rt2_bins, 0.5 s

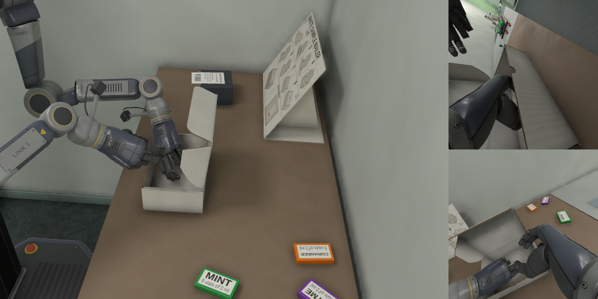R 471 -52 183, 39 70 -59, 82 -56 -13, 36, tips 15 21 124, 24 73 126, 6 72 125, -10 40 66, -21 39 60. L 511 58 18, 43 -3 -90, -3 100 -4, 54, tips 14 -13 124, 22 -82 125, 7 -82 125, -9 -41 64, -21 -39 59. Base. Camera 667 -943 895, -2 78 -62, 100 5 4

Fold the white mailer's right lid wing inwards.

0 128 128 128 128 128 128 159 128 128 128 128 128 128 128 128 128 128 128 128 128 128 128 166 128 128 128 128 128 106 128 128 128 128 128 128 128 128 128 128 128 128 128 128 128 128 128 128
